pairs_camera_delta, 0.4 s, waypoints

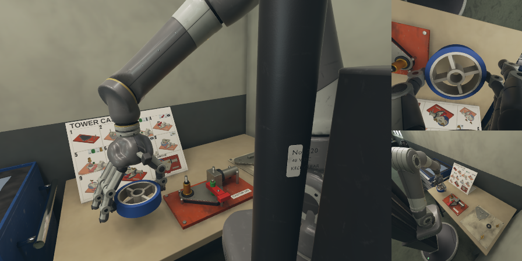R -162 175 560, 4 95 30, -80 21 -56, 117, tips 0 -73 177, 30 96 175, 0 67 179, -30 101 173. Base. Camera 435, -6 -95 -31

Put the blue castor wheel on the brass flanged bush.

position x=+82 y=-66 z=+54 rotation rx=-0.7 ry=-9.9 rz=-3.8 grip=-15 thumb thumb_x=+0 thumb_y=+25 thumb_z=+1 index index_x=+0 index_y=-1 index_z=+0 middle middle_x=+0 middle_y=-40 middle_z=-3 ring ring_x=+0 ring_y=-5 ring_z=+2 | base forward=+0 left=+0 turn_left=+0.0
